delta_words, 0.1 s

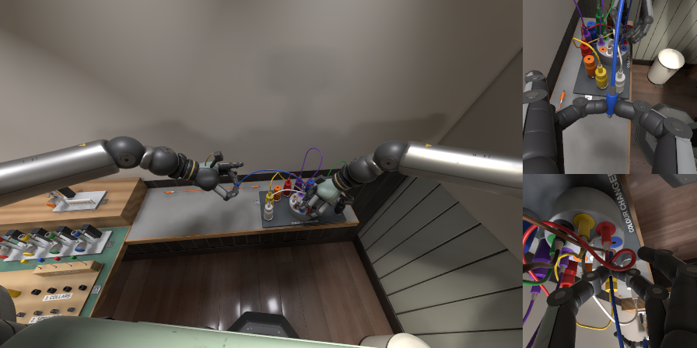R 166 549 385, -51 85 13, -26 -1 -96, 1, tips 0 -10 146, 23 41 146, 0 9 147, -23 41 147. L -77 456 379, 78 61 15, 15 6 -99, 4, tips 0 13 129, 23 -83 144, 0 -9 130, -23 -78 145. Base. Camera 1512, 0 72 69, 100 0 0

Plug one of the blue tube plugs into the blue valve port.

R left 2 up 4 near 7 close 1t500511495i500500500m500483492 L right 0 close 4t500484491i500496497m500527477r500500500 B500500500
